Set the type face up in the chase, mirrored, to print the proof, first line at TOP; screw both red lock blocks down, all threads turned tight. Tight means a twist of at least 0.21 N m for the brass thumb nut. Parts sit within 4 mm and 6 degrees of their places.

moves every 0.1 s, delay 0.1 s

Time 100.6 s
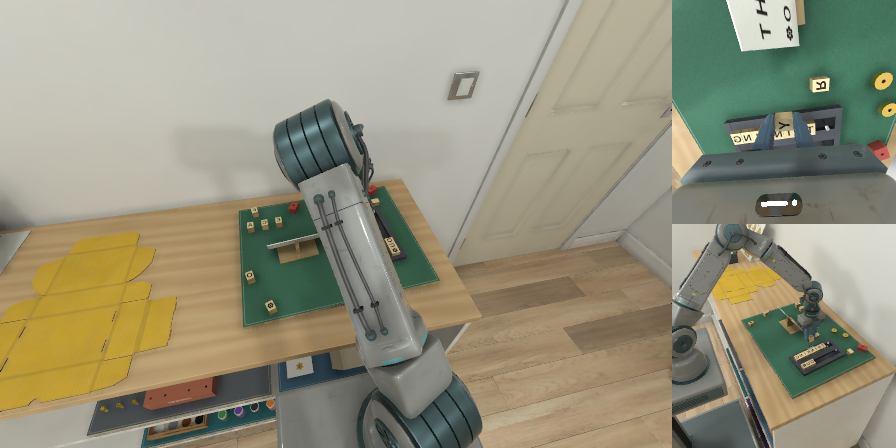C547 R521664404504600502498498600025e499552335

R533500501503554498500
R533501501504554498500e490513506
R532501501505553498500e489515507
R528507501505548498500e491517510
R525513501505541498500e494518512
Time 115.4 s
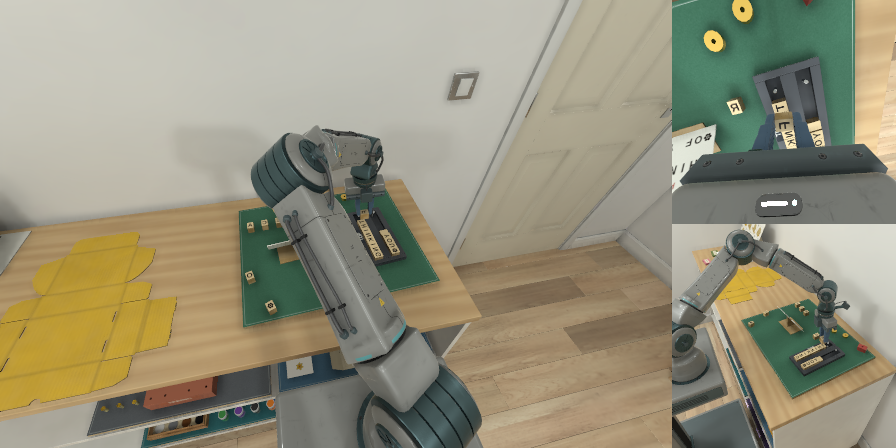C547 R533664416507600503598493517025e493567344

R522517497499491498500
R510508498
R503503499500499500500
hold
hold
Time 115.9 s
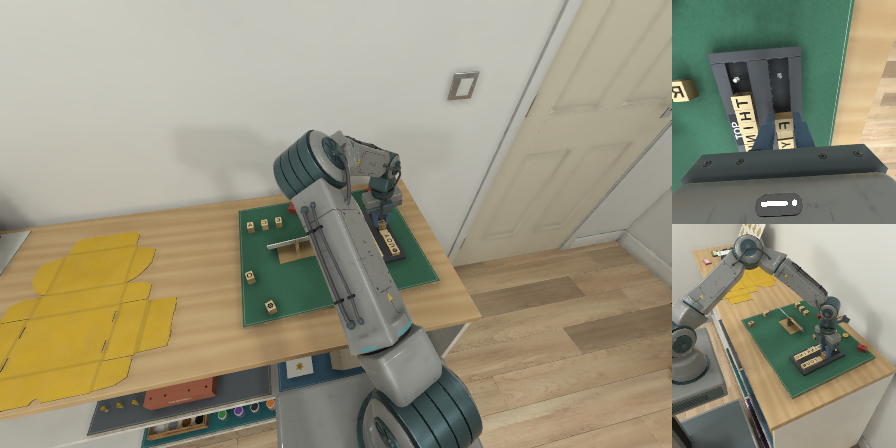C547 R541670414509600503595491528025e496568347

R500501500500500498500
R500502499500500494500
R500503497500500492500
R499503497
R499502498
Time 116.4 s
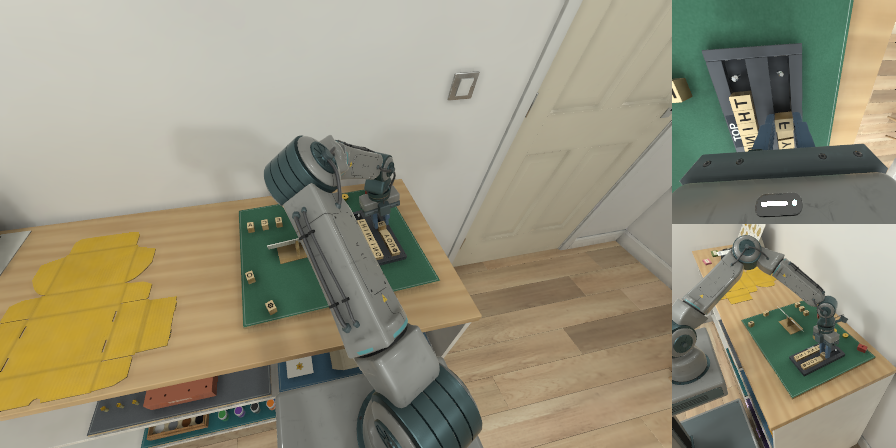C547 R541671413517599503594483528025e492570346

R499503499499500503500
R500504500498500506500
R500506500498500508500
R501505499498500507500
R501503499498500505500
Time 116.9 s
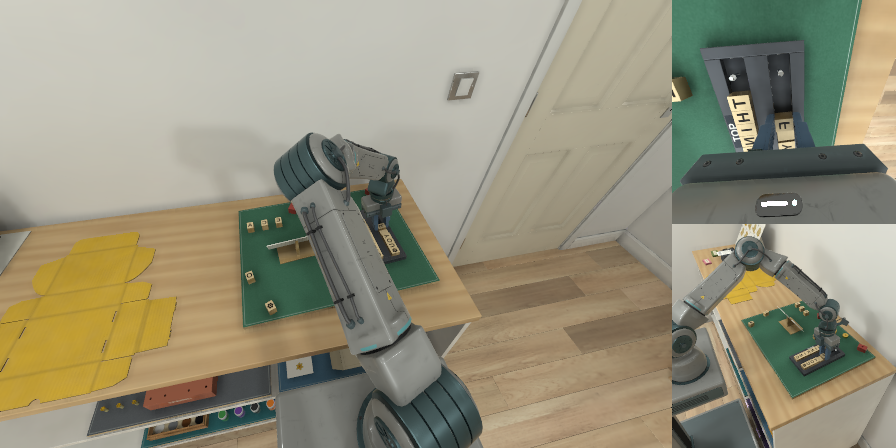C547 R541673413507600500596493529025e497570348

R501502499
R501502499500500500511
hold
hold
R500501500
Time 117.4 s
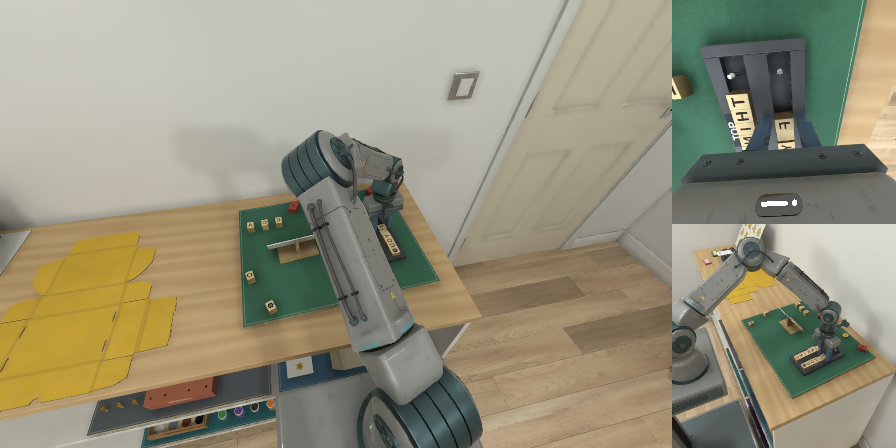C547 R542674413505600499596495529036e499569349

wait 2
R500494500500500500500
R498485499500501500500
R490472495500504500500e490487486
R479464490500509500500e483482477
R464460483501515500500e475478468
R453461478501520501500e470477460
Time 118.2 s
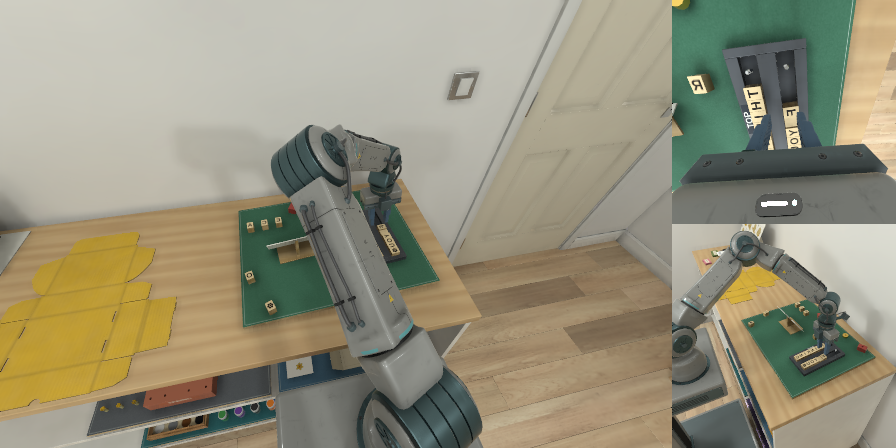C547 R535661410505600499598495519036e492561339

R444469474501523501500e467483458
R440480472500525501500e466490458
R439491472500525501500e466496460
R439497472500526501500e468501461
R439500472500526501500e469505461
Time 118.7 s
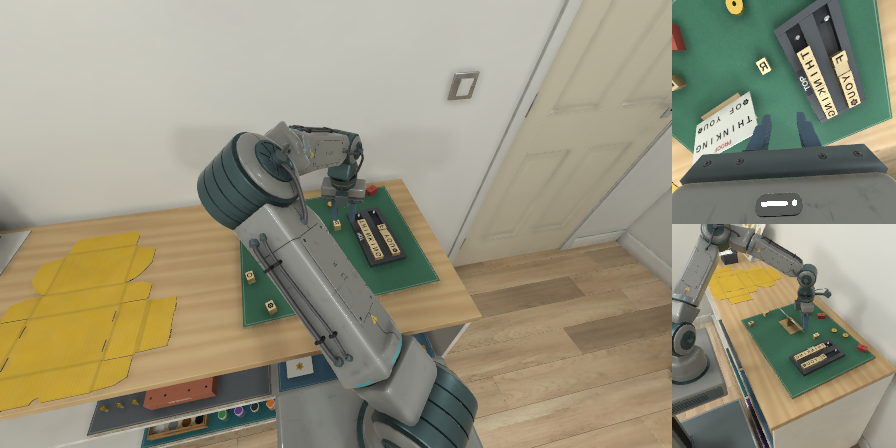C547 R504649396503600500597497475036e474556317

R439501472501526501500e471507461
R439501472500526501500e473509461
R439501471500526501500e476511462
R439502472500526501500e478513463
R440505472500525501500e479516466
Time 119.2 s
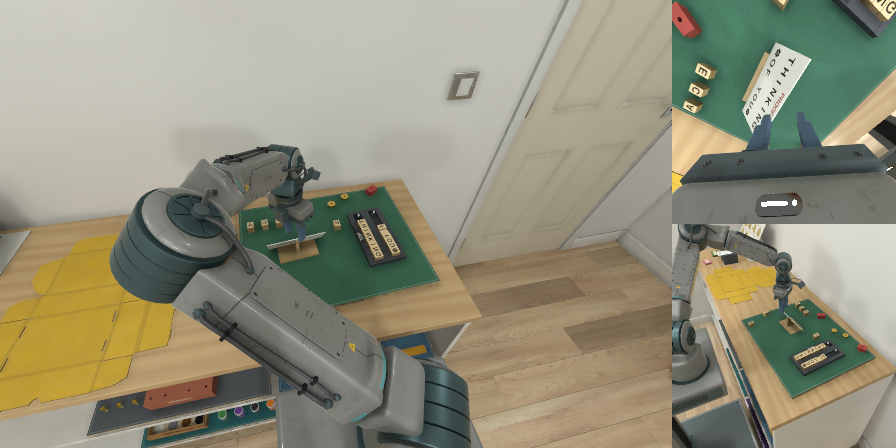C547 R471649380502600500574499433036e460562296

R445516476500523501500e480520473
R453527479500520501500e481524480
R467536485500514501500
R480539491500508501500
R491531496500504501500
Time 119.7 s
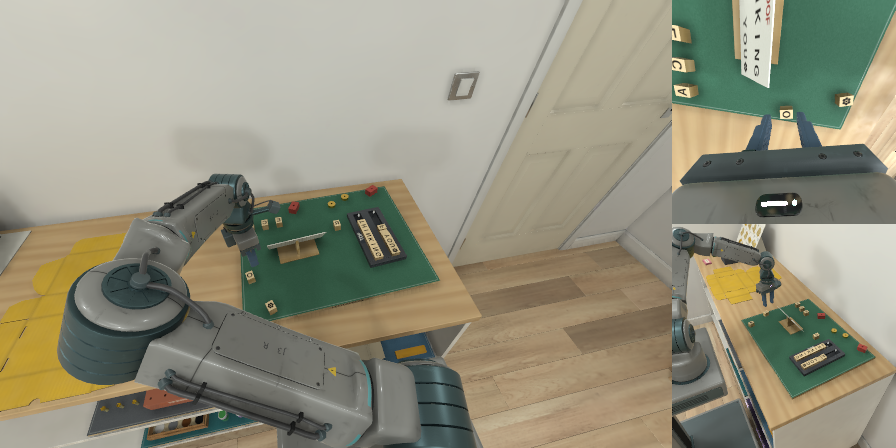C547 R446662369500600500546500411036e450574287

R497519499
R500509500
hold
hold
hold
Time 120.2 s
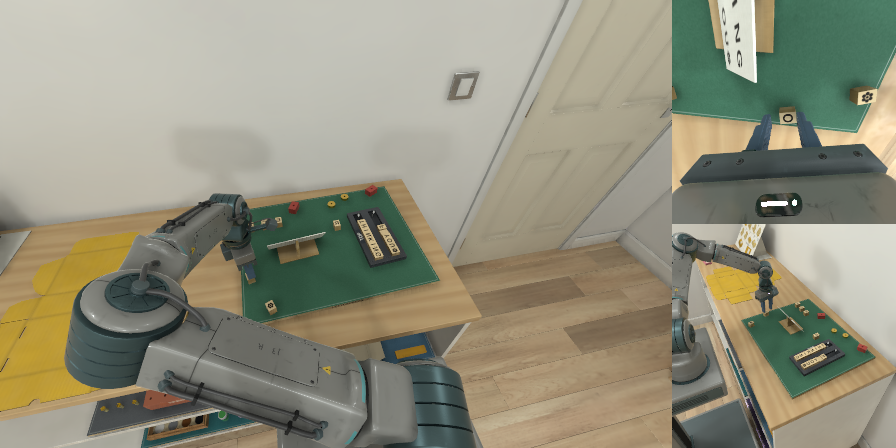C547 R445670368500600500544500410036e449576288

hold
R502501498
R503503496
R501506496
R500508499e497507500
R500509500
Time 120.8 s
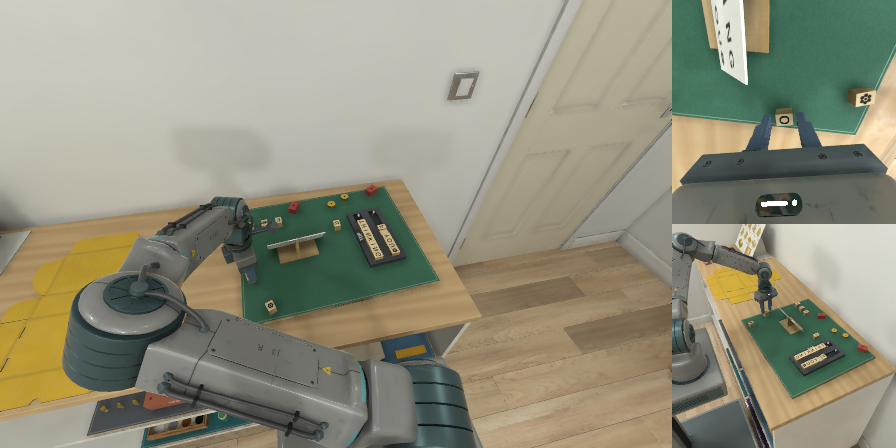C547 R445672367500600500544500410036e449577287

R500508500
R501505500
R501503500500501500481
hold
hold
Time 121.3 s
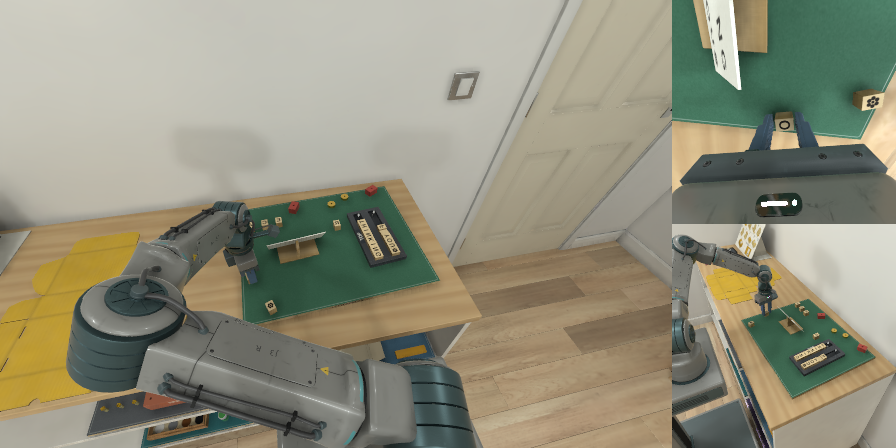C547 R446674367500600500544500410025e448579287

hold
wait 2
R500493500500500500490
R500484500
R501472500
R503464502500499500500e507484494
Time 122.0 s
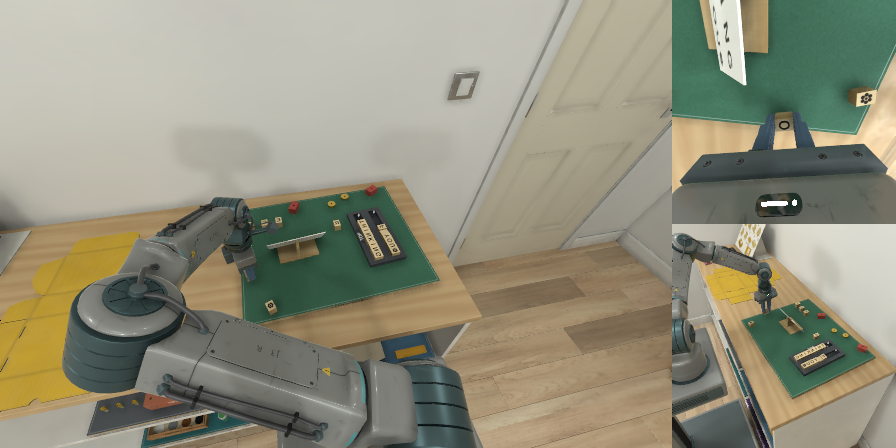C547 R446668367500600500544500410025e450575286

R510459505500496499500e509482497
R519459510500492499500e512479504
R532466518500486499500
R544475525500481498500
R552486529500478498500e517484529
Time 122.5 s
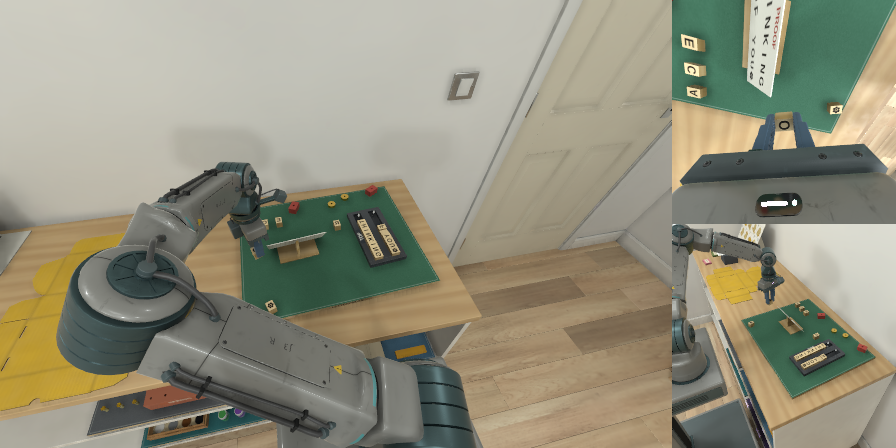C547 R459649374501600500561499421025e457563290

R555495530500477498500e517489533
R556499530500476497500e518491535
R556500531500476497500e520493536
R556500531500476497500e522494537
R556500531500476497500e523496537
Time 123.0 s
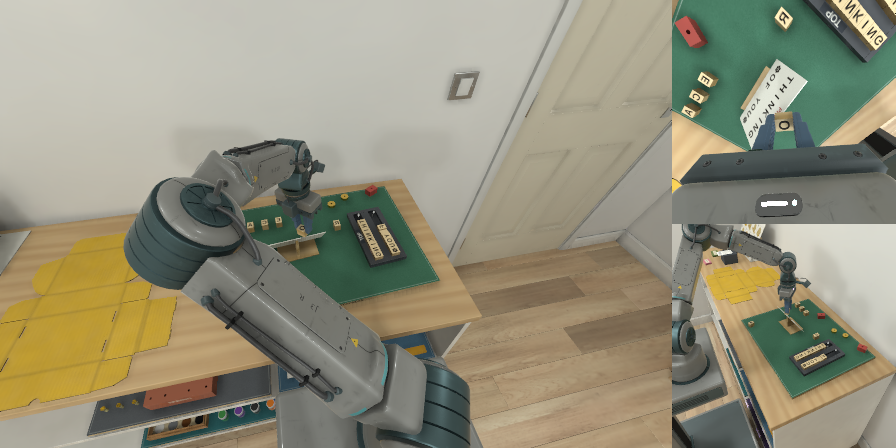C547 R489647391506600501589496454025e468558310

R556499531499476498500e525497537
R556500531499476498500e528499537
R556504531499476497500e529502537
R555508531499476497500e530505537
R554520530499476497500e530512539
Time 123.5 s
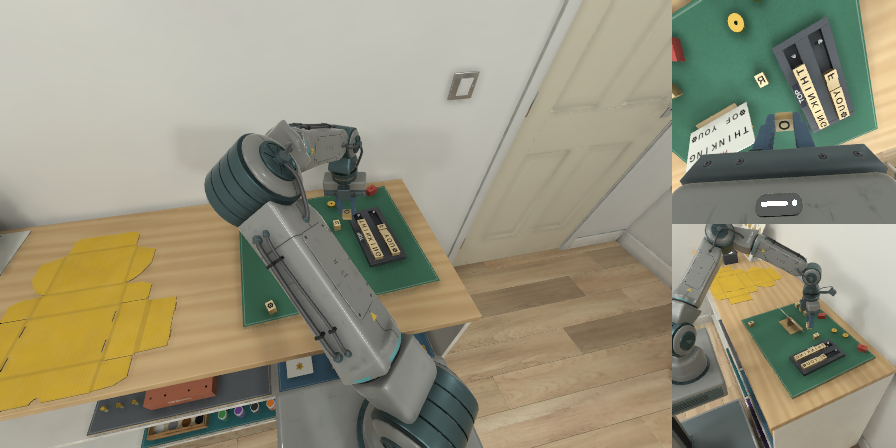C547 R519649408509600502600491498025e483559330

R552531529499478497500e529519540
R542539523499482498500e524523536
R531540517500486499500e519523529
R517531510500492499500
R507520504500497499500
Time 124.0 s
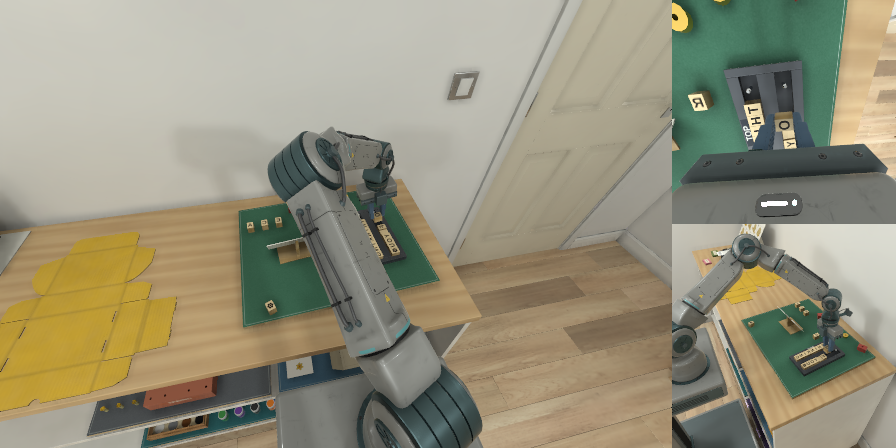C547 R539668419511599503595488527025e495570347

R501509501
hold
hold
hold
R500501499498500500500
R501502498497500499500
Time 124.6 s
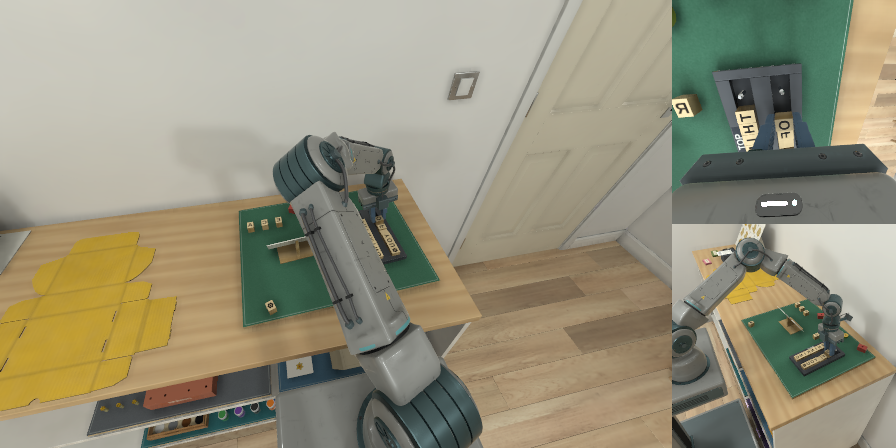C547 R540670419512599502595488528025e495572349

R500503498
R498502498499500500500
R499503499499500503500
R500504499498500506500
R501505499498500507500
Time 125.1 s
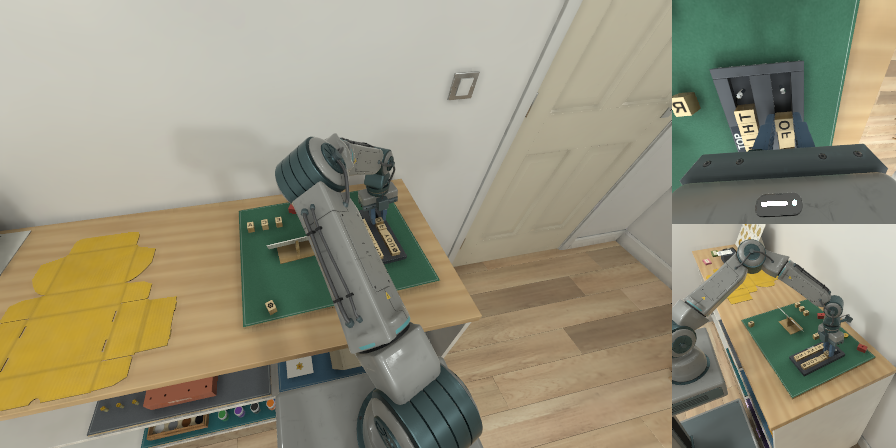C547 R540672418509600499596492528025e497572350

R501505499498500507500
R501503500499500505500
R501502500499500503500
R501501500500500501511
hold
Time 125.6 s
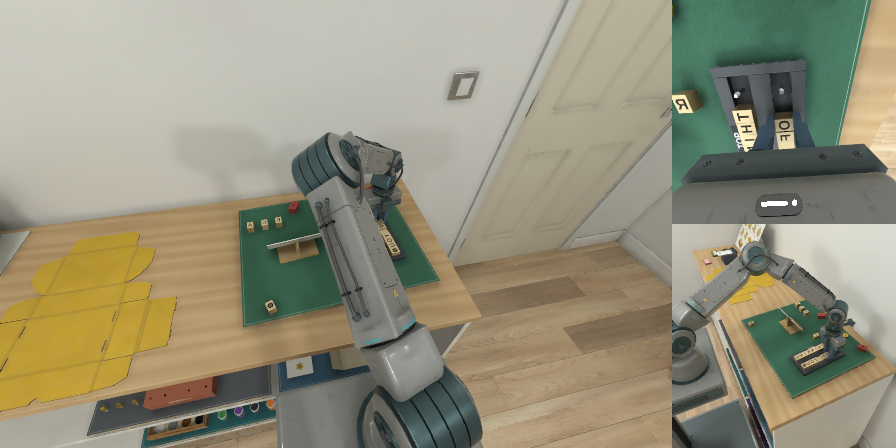C547 R540673418501600497596500529033e502572352

hold
hold
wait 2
R500493499
R498485498500501500500
R492474492500504500500
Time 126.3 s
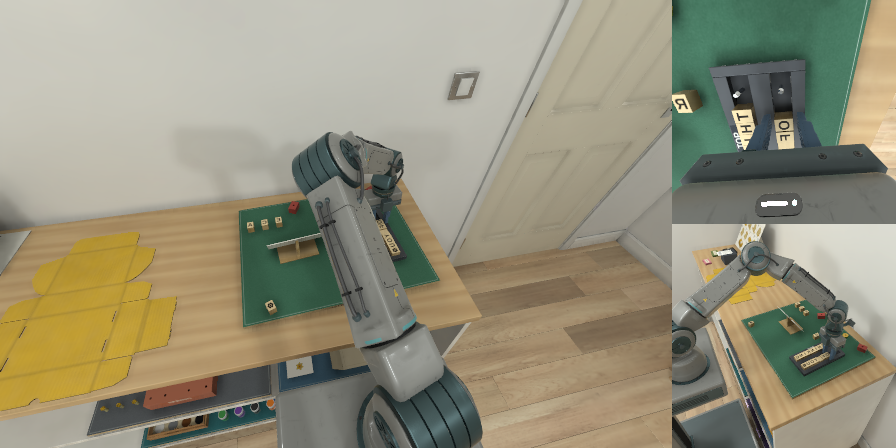C547 R540672418501600497596500529036e502570351

R484468484500508500500e484478478
R472472473500514499500e474476470
R461481464500518499500e468477463
R455491458500521500500e466480459
R452498454500523500500e465484456
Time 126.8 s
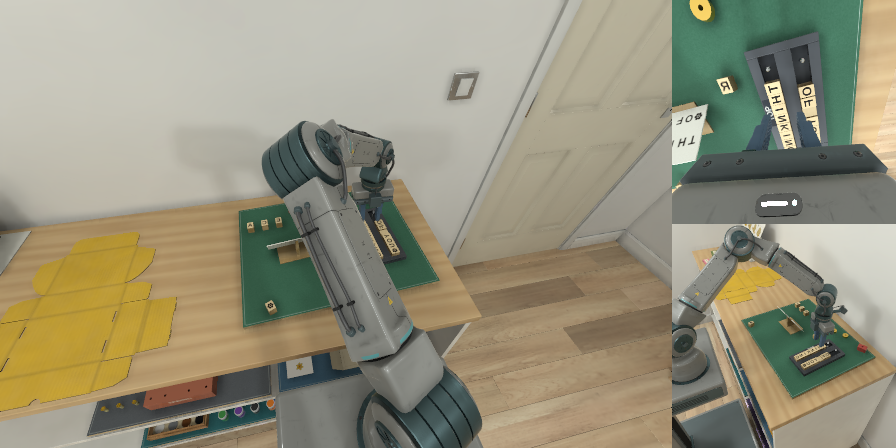C547 R526659405501600498600499506036e488558334

R451500453500523500500e466487454
R451500454501523500500e469489452
R452500454500524500500e472492451
R451500454500524500500e474495449
R451501454500523500500e476497447
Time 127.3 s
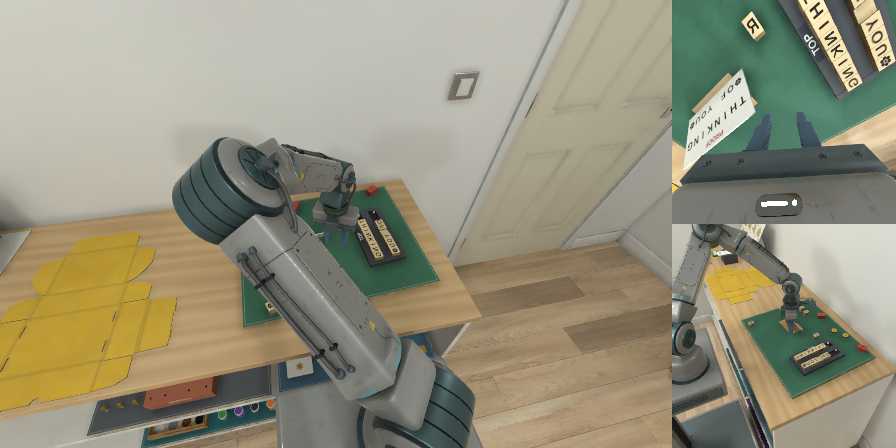C547 R500658380500600499593499462036e472553307

R451501453500523500500e479499447
R451503453500524500500e481503446
R452506454500523500500e483507448
R456515459500521500500e483513456
R463524465500518500500e484517467
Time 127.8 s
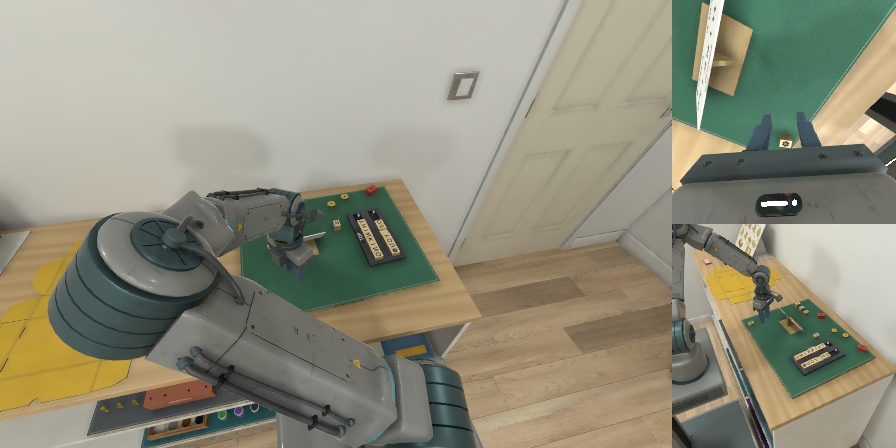C547 R473660355500600500568500427036e461555279

R474524475500513500500e487516479
R484517485500508501500e492511489
R493508493
R498503498
R499500500500500500500
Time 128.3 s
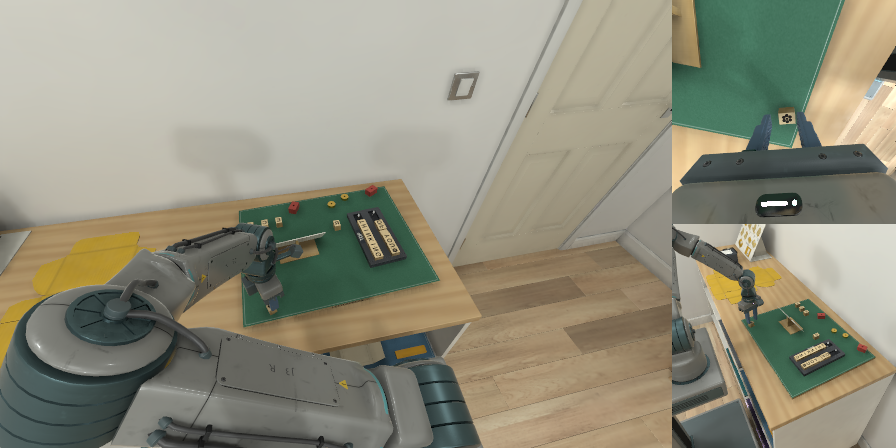C547 R463670345500600500555500416036e457560273

hold
hold
R502501499
R503503498
R503506498
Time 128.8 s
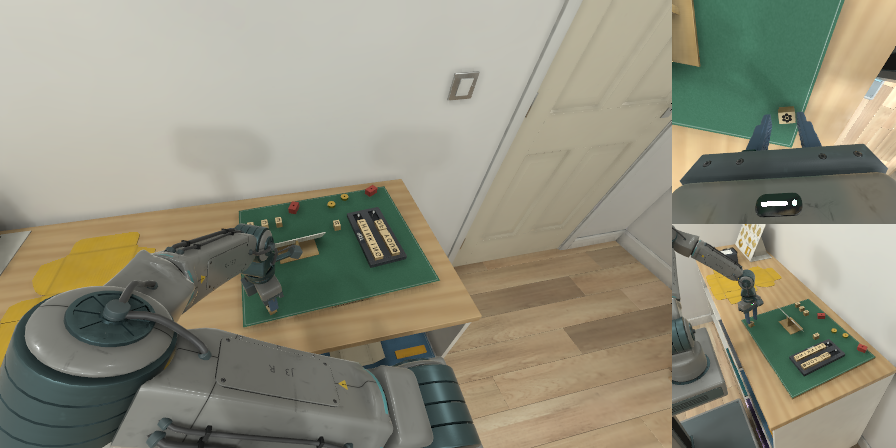C547 R463670345500600500555500416036e457561273

R501508499
R500508500
R500508500
R501506500
R501503500500501500481
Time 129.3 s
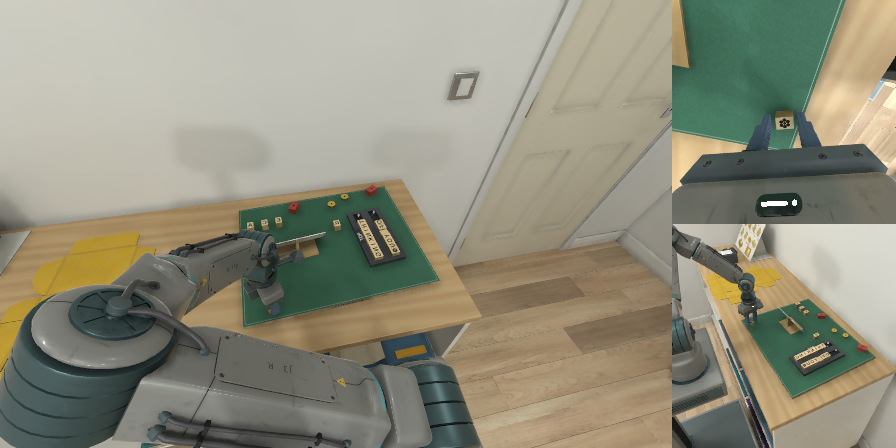C547 R464674344500600500555500416036e456562274

R500501500
hold
hold
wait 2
R500493500
R502485502500499500500
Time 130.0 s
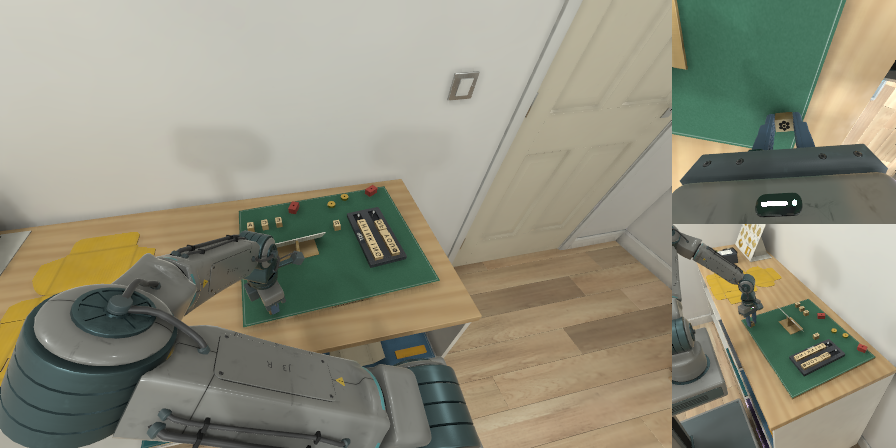C547 R464674344500600500554500416025e456562274

R509474508500496500500
R517466517500492499500e513483506
R528465530500486499500e513484518
R536471540500482498500
R543482547500479498500
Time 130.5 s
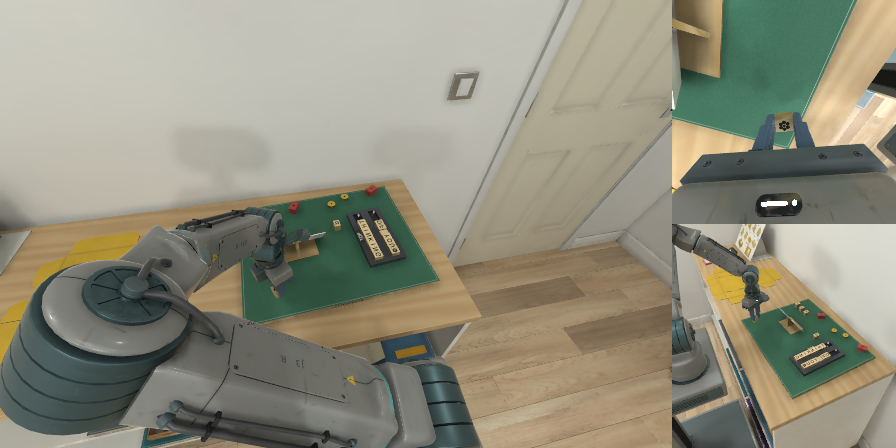C547 R473659354501600501567500426025e463553282

R547492550500477497500
R548498551500477497500e514501553
R547500551500477498500e516505553
R547500550500476498500e519506552
R548499551500476497500
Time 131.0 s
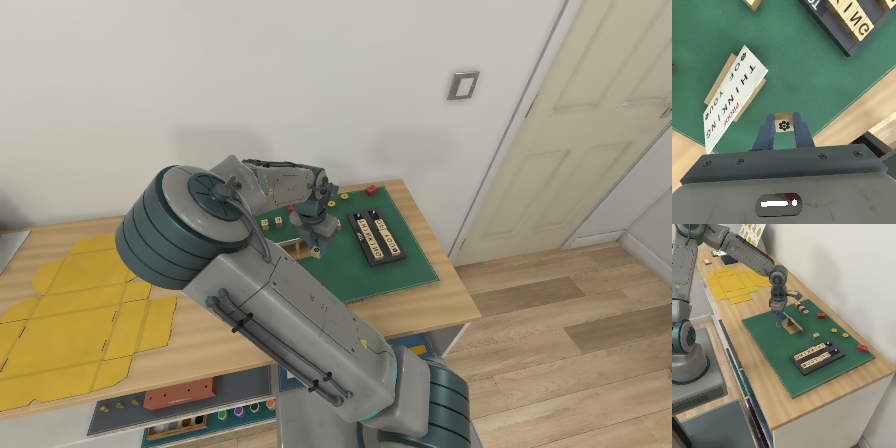C547 R498655381505600501591496460025e473553310

R547499551500476497500
R547499551500477497500
R548500550500477497500e529515545
R547501549499477497500e530518544
R542505545499479498500e529520540
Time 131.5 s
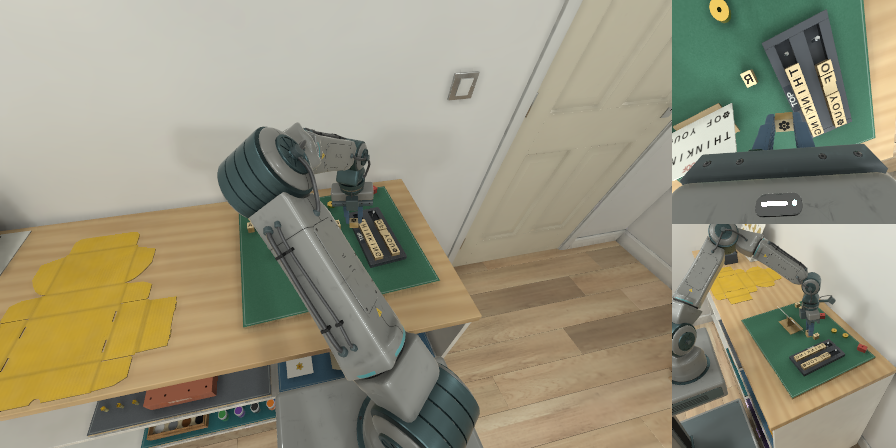C547 R524655408510599502599490503025e488560336

R536512539499482498500
R525523528500487498500
R515531517500492499500
R506528508
R501519502
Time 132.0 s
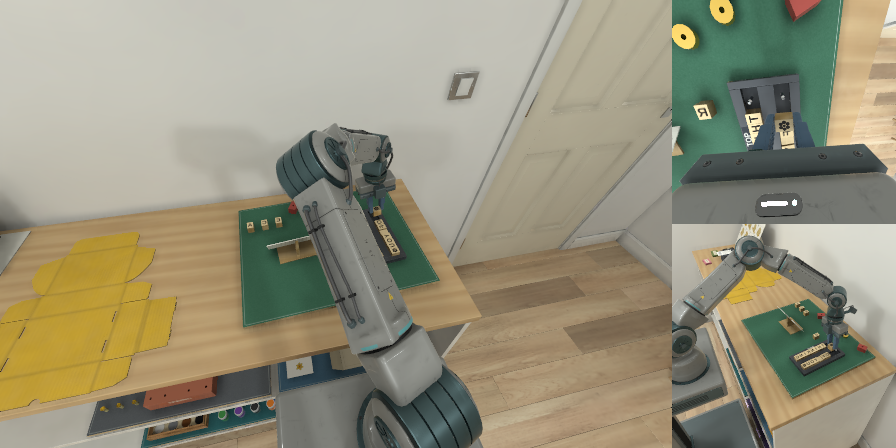C547 R538666424512599503595488528025e498572350

R499509500
hold
hold
hold
R500501499
R500503498498500499500
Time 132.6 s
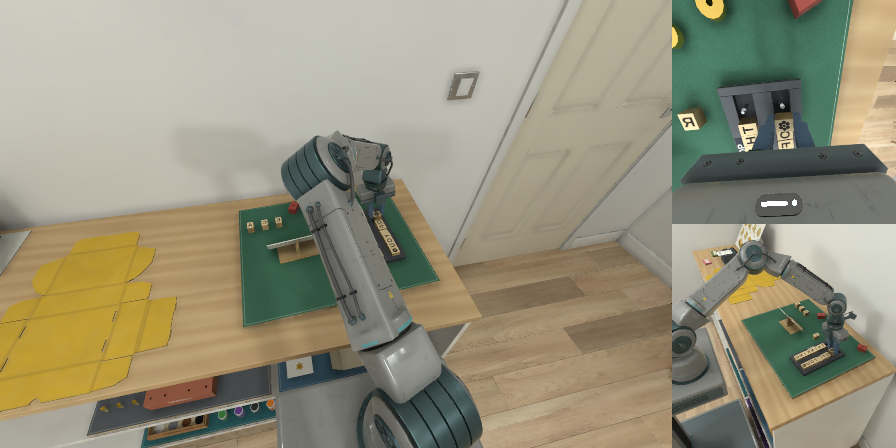C547 R538670424512599503595488528025e498573351

R500503497497500499500
R498502498
R499502499499500501500
R500504499499500504500
R501506499498500507500
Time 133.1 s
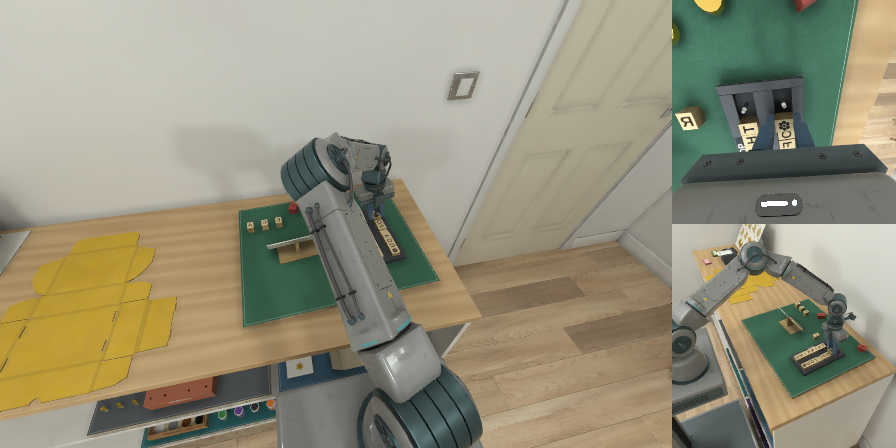C547 R538671423511599500595489528025e499574352

R501505499498500507500
R501504499498500506500
R501502499499500504500
R501501499500500502511
hold
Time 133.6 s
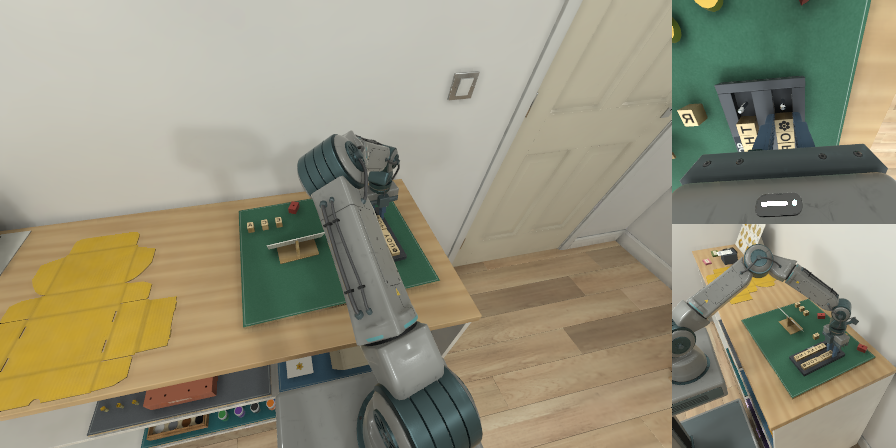C547 R539674423501600497596500528027e504574354

hold
hold
R500495500
R500489501
R500484504501503499500e496497497
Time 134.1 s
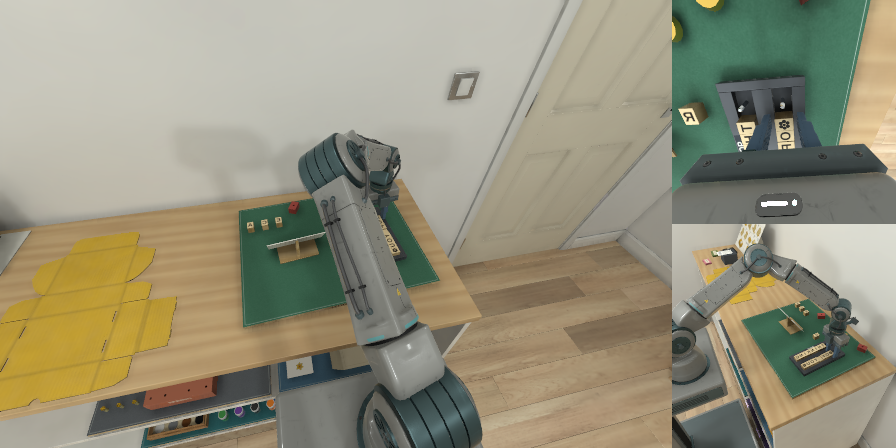C547 R539672423501600497596500528036e505572353

R500483509502508499500
R498489521506518498500
R499496534511530497500
R498500548516542497500
R497500556519549499500e489534511
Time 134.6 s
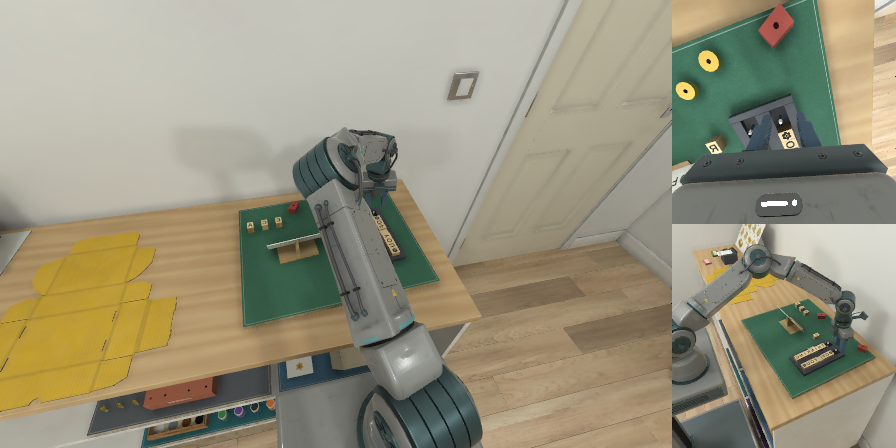C547 R538667437507599511599495484036e501578355

R496501555520547502500e491536511
R497504548519540503500
R498506534514529503500
R499507521510518503500
R500504511
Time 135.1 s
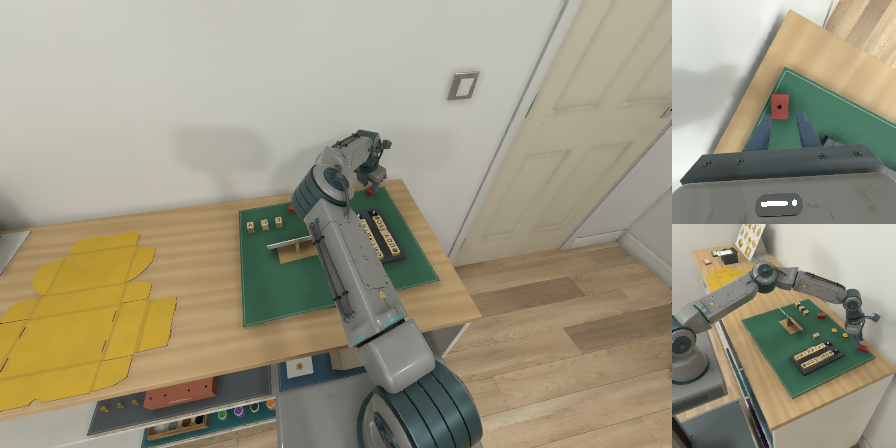C547 R536669459517594531569511428036e499593359

R501501503502502500500
hold
R500500500500500500500
hold
hold
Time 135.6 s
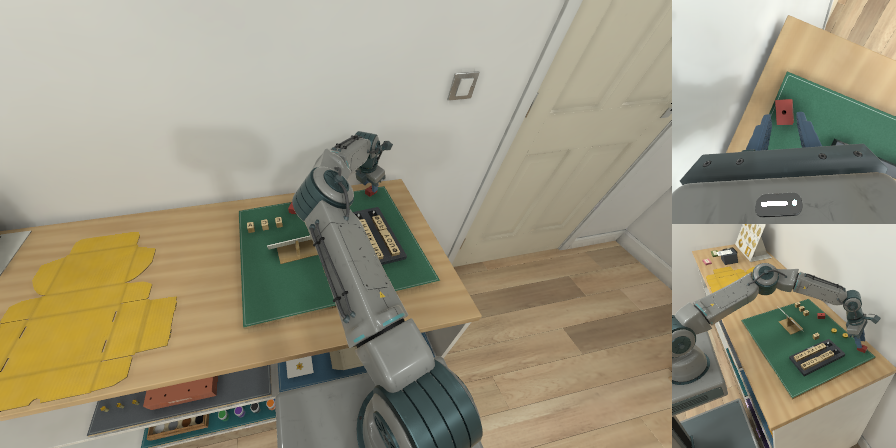C547 R537670460517593532567513427036e499594360

R502504501
R504508503
R504511504
R502510503500501500500
R501506502
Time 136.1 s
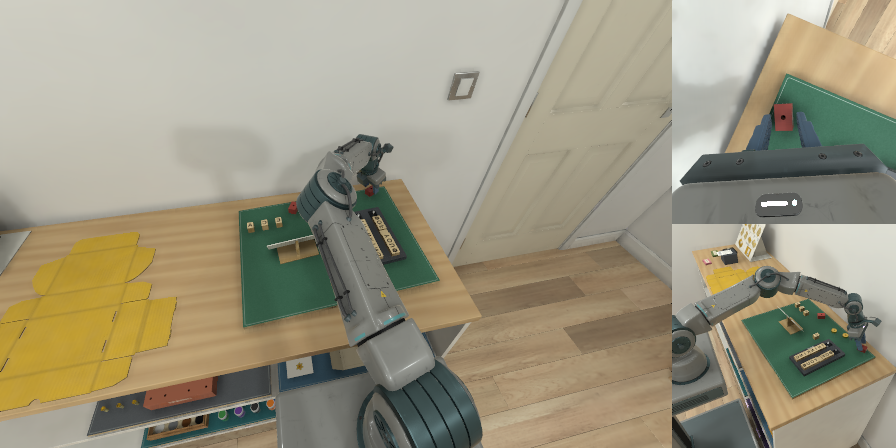C547 R538674461517593532567513427036e501597361

R501502501500500500481
hold
hold
R500500500
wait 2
R500494500
R499486498500498500500
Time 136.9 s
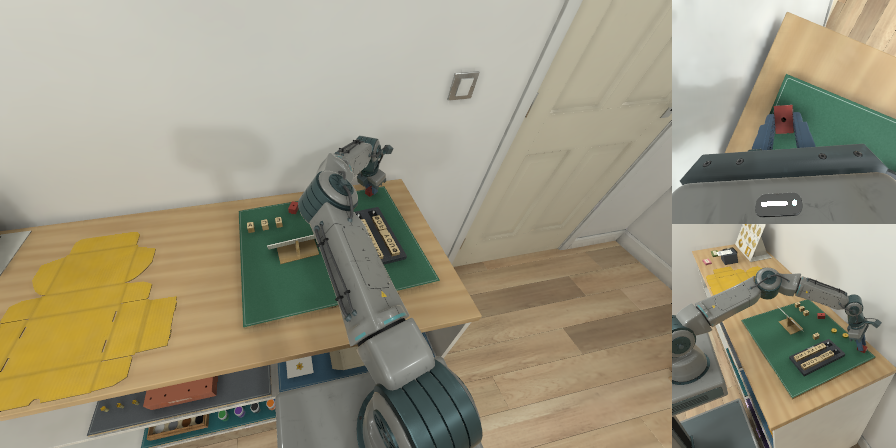C547 R538673461517593532567512427026e501597361

R497477491499492500500
R493473483497485500500e492471488
R488479471495474499500
R484489461495465499500
R482496454496458499500
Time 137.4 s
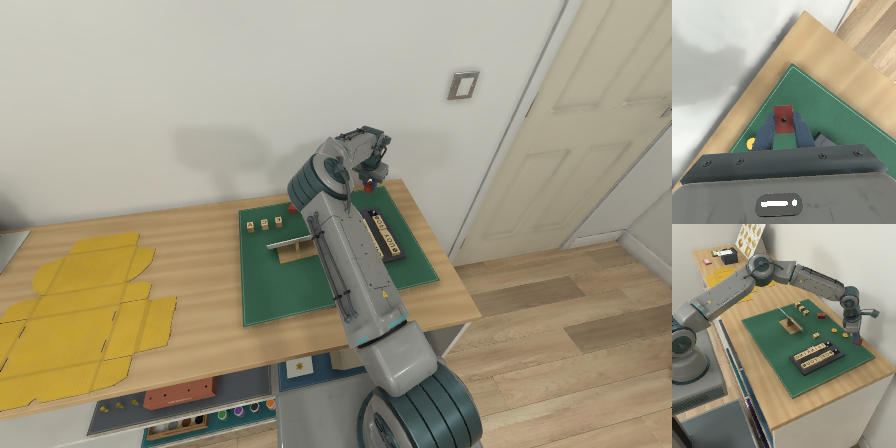C547 R533663450506595531589509456026e498579354

R481500451497455499500e506453477
R481502455499458499500
R483503461500464500500
R489504473501474500500
R494505484501484500500
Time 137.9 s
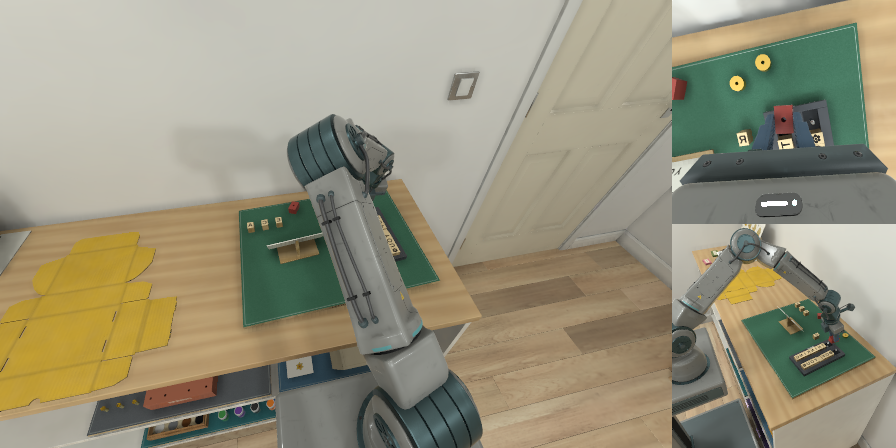C547 R524664428486595528597507523026e504559344

R497504492500493500500
R500501498500498500500
hold
hold
R500500500500500501500
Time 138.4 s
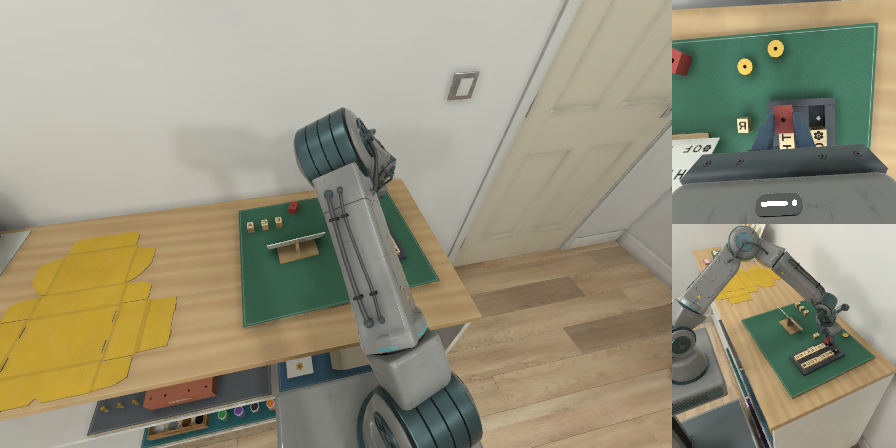C547 R524665426484595527595507529026e505558343

R501501498497499505500
R501502497495499508500
R501503499496499507500
R501504500
R500505501
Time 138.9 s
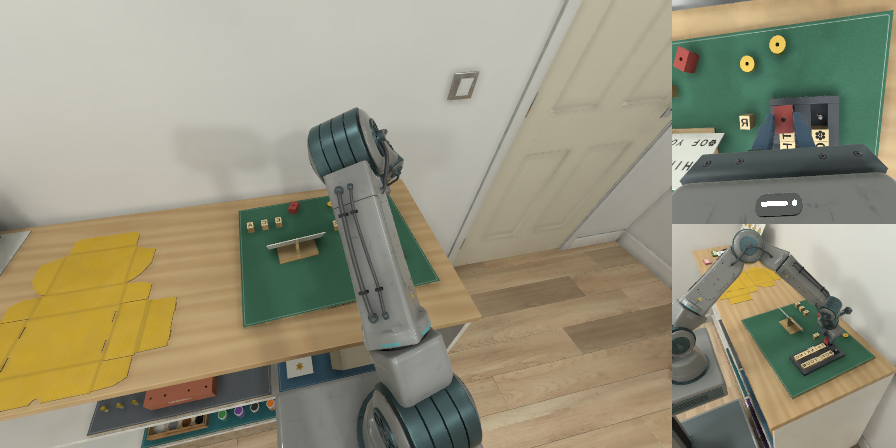C547 R524666426475594522594517530026e510559347

R500507501
R500505501
R501505501
R501505500
R501505500
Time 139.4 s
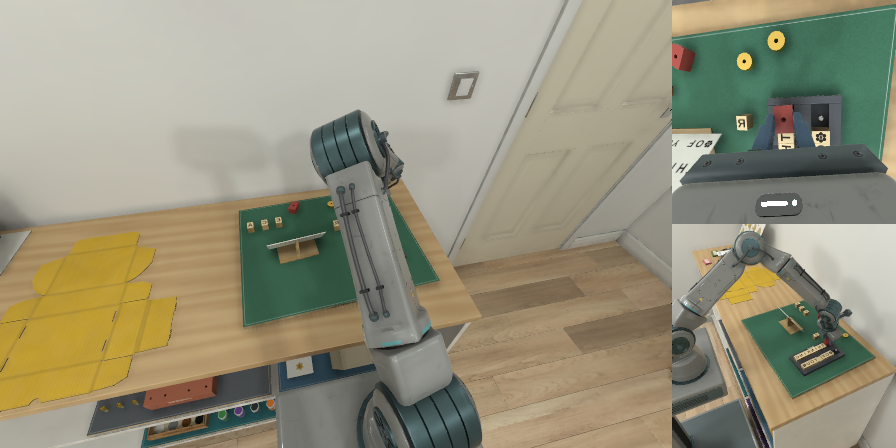C547 R524669425475594522594518530026e510560348

R501505500501501500500e497502500
R501505500502500500500
R500505500502500498500
R500506500502500497500
R499508501
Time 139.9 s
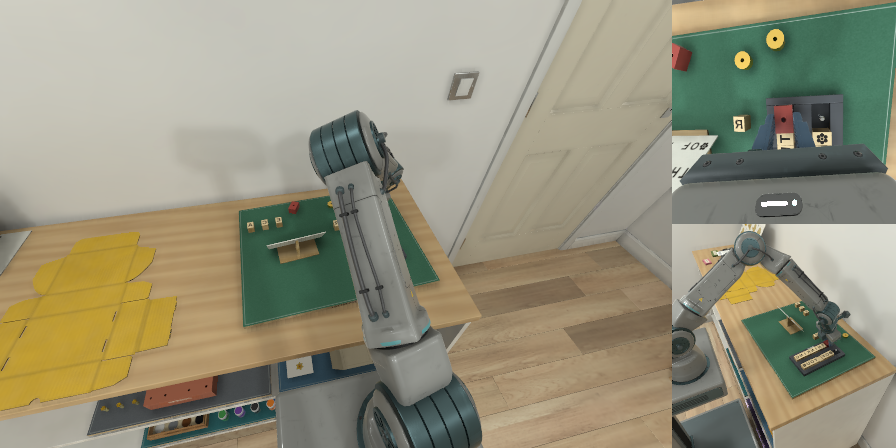C547 R524670425477594526594515530026e509560347

R499509501501500498500
R500501501500500500500
R500500501500500500500
hold
hold
